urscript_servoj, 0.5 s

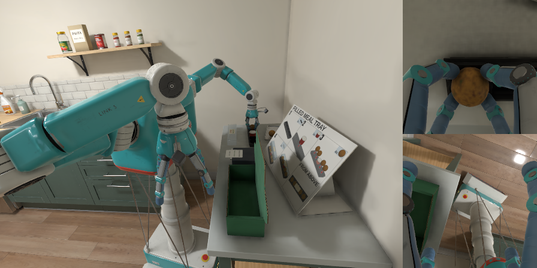R joints 72 99 -42 118 115 -105 -122, 337 -403 310, 0 0 -100, -97 25 0, 126, tips 0 -73 123, 72 0 123, 0 72 123, -72 0 123. L joints 84 96 -114 104 -82 53 -15, 367 525 34, 0 0 -100, 83 -55 0, 34, tips 0 24 123, 24 0 123, 0 -23 123, -24 0 123. Torso joints 418. Base. Camera 529 -718 584, -36 83 -42, 93 35 -11
servoj([1.2605, 1.7223, -0.7379, 2.0514, 2.0101, -1.8394, -2.1367]) # right
rq_move(0) # right
set_thumb([0.000, -0.073, 0.123]) # right
set_index([0.072, 0.000, 0.123]) # right
set_middle([0.000, 0.072, 0.123]) # right
set_ring([-0.072, 0.000, 0.123]) # right
servoj([1.4722, 1.6715, -1.9958, 1.8154, -1.4228, 0.9181, -0.2577]) # left
rq_move(186) # left
set_thumb([0.000, 0.024, 0.123]) # left
set_index([0.024, 0.000, 0.123]) # left
set_middle([0.000, -0.023, 0.123]) # left
set_ring([-0.024, 0.000, 0.123]) # left
set_torso([0.418])
set_base([0.000, 0.000, 0.0000])

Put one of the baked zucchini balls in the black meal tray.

servoj([1.4833, 1.6825, -1.9881, 1.8216, -1.4188, 0.9385, -0.2602]) # left
rq_move(175) # left
set_thumb([0.000, 0.027, 0.123]) # left
set_index([0.027, 0.000, 0.123]) # left
set_middle([0.000, -0.027, 0.123]) # left
set_ring([-0.027, 0.000, 0.123]) # left
set_base([0.000, 0.000, 0.0001])
